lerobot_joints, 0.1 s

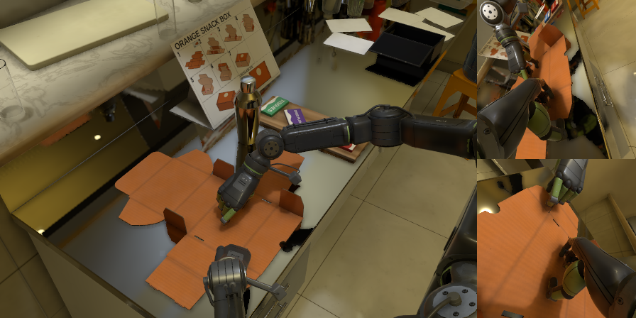R joints 65 18 -76 62 90 -50 -60, 582 -6 0, 25 1 -97, 2 100 1, 30, tips 16 16 107, 16 78 107, 6 44 74, -10 40 66, -22 39 60. L joints 56 54 -77 105 73 -40 -26, 468 154 0, 20 1 -98, -34 94 -6, 30, tips 16 -16 108, 16 -77 108, 6 -44 74, -10 -40 66, -22 -39 59. Torso joints 393. Base. Camera 114 620 911, 43 -60 -67, -82 -58 -1
{"right_j1.pos": 65.4, "right_j2.pos": 17.6, "right_j3.pos": -76.1, "right_j4.pos": 62.0, "right_j5.pos": 89.8, "right_j6.pos": -50.0, "right_j7.pos": -60.1, "right_grip.pos": 31, "right_thumb_x.pos": 15.5, "right_thumb_y.pos": 15.9, "right_thumb_z.pos": 106.9, "right_index_x.pos": 15.9, "right_index_y.pos": 78.4, "right_index_z.pos": 107.4, "right_middle_x.pos": 6.1, "right_middle_y.pos": 43.6, "right_middle_z.pos": 73.9, "right_ring_x.pos": -9.7, "right_ring_y.pos": 39.8, "right_ring_z.pos": 66.0, "right_little_x.pos": -21.6, "right_little_y.pos": 39.3, "right_little_z.pos": 59.7, "left_j1.pos": 56.2, "left_j2.pos": 53.7, "left_j3.pos": -77.0, "left_j4.pos": 104.7, "left_j5.pos": 73.3, "left_j6.pos": -39.7, "left_j7.pos": -25.9, "left_grip.pos": 31, "left_thumb_x.pos": 16.2, "left_thumb_y.pos": -15.8, "left_thumb_z.pos": 107.6, "left_index_x.pos": 15.9, "left_index_y.pos": -77.5, "left_index_z.pos": 107.8, "left_middle_x.pos": 6.0, "left_middle_y.pos": -43.6, "left_middle_z.pos": 74.1, "left_ring_x.pos": -9.7, "left_ring_y.pos": -40.3, "left_ring_z.pos": 65.7, "left_little_x.pos": -21.6, "left_little_y.pos": -39.4, "left_little_z.pos": 59.4, "t1.pos": 393.0, "forward.pos": 0.0, "left.pos": 0.0, "turn_left.pos": 0.0}

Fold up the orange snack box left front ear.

{"right_j1.pos": 63.5, "right_j2.pos": 16.9, "right_j3.pos": -75.9, "right_j4.pos": 59.7, "right_j5.pos": 90.8, "right_j6.pos": -49.0, "right_j7.pos": -63.2, "right_grip.pos": 35, "right_thumb_x.pos": 15.8, "right_thumb_y.pos": 12.9, "right_thumb_z.pos": 108.9, "right_index_x.pos": 15.9, "right_index_y.pos": 80.9, "right_index_z.pos": 108.6, "right_middle_x.pos": 6.1, "right_middle_y.pos": 44.3, "right_middle_z.pos": 74.6, "right_ring_x.pos": -9.8, "right_ring_y.pos": 39.7, "right_ring_z.pos": 65.9, "right_little_x.pos": -21.4, "right_little_y.pos": 39.4, "right_little_z.pos": 59.7, "left_j1.pos": 56.9, "left_j2.pos": 53.7, "left_j3.pos": -76.3, "left_j4.pos": 105.2, "left_j5.pos": 74.5, "left_j6.pos": -40.2, "left_j7.pos": -25.8, "left_grip.pos": 15, "left_thumb_x.pos": 16.4, "left_thumb_y.pos": -20.9, "left_thumb_z.pos": 104.7, "left_index_x.pos": 15.7, "left_index_y.pos": -77.5, "left_index_z.pos": 107.8, "left_middle_x.pos": 6.0, "left_middle_y.pos": -43.6, "left_middle_z.pos": 74.0, "left_ring_x.pos": -9.7, "left_ring_y.pos": -40.4, "left_ring_z.pos": 65.4, "left_little_x.pos": -21.3, "left_little_y.pos": -39.5, "left_little_z.pos": 59.1, "t1.pos": 392.4, "forward.pos": 0.0, "left.pos": 0.0, "turn_left.pos": 0.0}
